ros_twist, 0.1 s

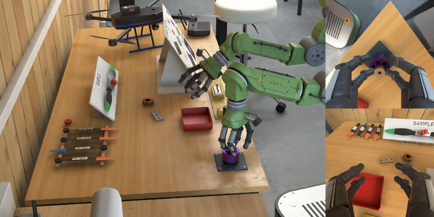R 578 -232 123, 79 -3 -62, -3 -100 0, 71, tips 18 -43 147, 18 43 147, -18 43 147, -18 -43 147. L 534 131 69, 0 0 -100, 86 50 0, 43, tips 19 29 147, 18 -29 147, -18 -19 146, -18 19 146. Base. Camera 1106 1453 994, -22 -85 -48, -96 27 -4

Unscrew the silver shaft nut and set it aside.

right_twist: {linear: {x: 0.000, y: 0.000, z: 0.000}, angular: {x: 0.00, y: 0.00, z: 0.00}}
right_gripper: {position: 0.071}
right_thumb: {thumb_x: 0.000, thumb_y: 0.000, thumb_z: 0.000}
right_index: {index_x: 0.000, index_y: 0.000, index_z: 0.000}
right_middle: {middle_x: 0.000, middle_y: 0.000, middle_z: 0.000}
right_ring: {ring_x: 0.000, ring_y: 0.000, ring_z: 0.000}
left_twist: {linear: {x: -0.022, y: -0.025, z: -0.001}, angular: {x: 0.00, y: 0.01, z: 1.83}}
left_gripper: {position: 0.043}
left_thumb: {thumb_x: 0.000, thumb_y: 0.000, thumb_z: 0.000}
left_index: {index_x: 0.000, index_y: 0.000, index_z: 0.000}
left_middle: {middle_x: 0.000, middle_y: 0.000, middle_z: 0.000}
left_ring: {ring_x: 0.000, ring_y: 0.000, ring_z: 0.000}
cmd_vel: {linear: {x: 0.000, y: 0.000}, angular: {z: 0.00}}
